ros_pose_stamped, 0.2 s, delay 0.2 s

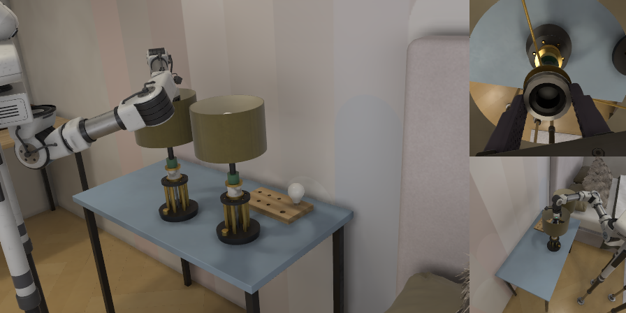R 662 154 360, 0 1 -100, 66 -75 -1, 48. Base. Camera 219 -1377 802, 39 85 -35, 89 -44 -8
pose: {position: {x: 0.6622, y: 0.1542, z: 0.3599}, orientation: {x: -0.935, y: -0.354, z: -0.001, w: 0.006}}
gripper: {position: 0.0477}
base: {forward: 0.0000, left: 0.0000, turn_left: 0.000}

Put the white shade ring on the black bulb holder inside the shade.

pose: {position: {x: 0.6626, y: 0.1533, z: 0.3474}, orientation: {x: -0.935, y: -0.355, z: -0.017, w: 0.012}}
gripper: {position: 0.0378}
